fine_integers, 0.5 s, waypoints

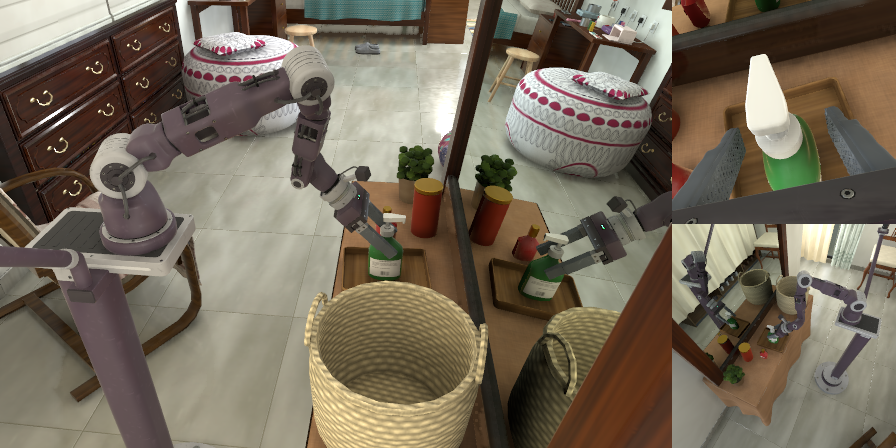R 559 223 103, 70 1 -72, 1 -100 -1, 74. Camera 540 -689 755, -9 83 -56, 99 11 0
55941,22338,10298,-29025,-95,-11762,7359

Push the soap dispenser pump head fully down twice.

54894,22334,20101,-29014,-96,-11759,3359
